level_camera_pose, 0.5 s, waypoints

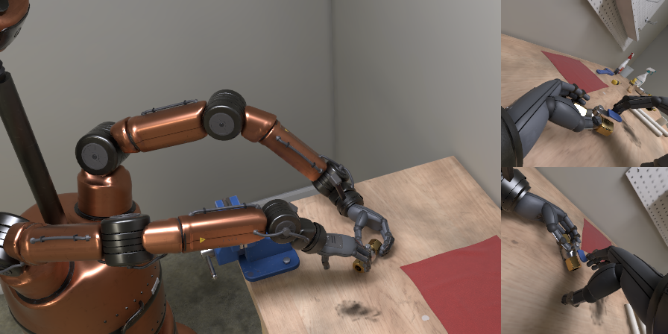R 91 1139 996, 14 99 10, 99 -14 -3, 70, tips 13 -2 104, 18 80 106, 3 80 105, -10 81 102. L 153 1146 1045, -17 17 -97, -98 -9 15, 35, tips 13 -16 105, 18 -63 105, 3 -63 106, -11 -64 102. Camera 1181, -7 65 76, 99 10 0
R523785499514599510599486497070t500500500i500500500m500500500r500500500 L538787511483517403402491515035t500500500i500500500m500500500r500500500

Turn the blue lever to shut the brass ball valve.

R522785499514599510599486497070i500501500m500500501 L538787511483517403402491515026t500494499i500504500m500504500r500504500
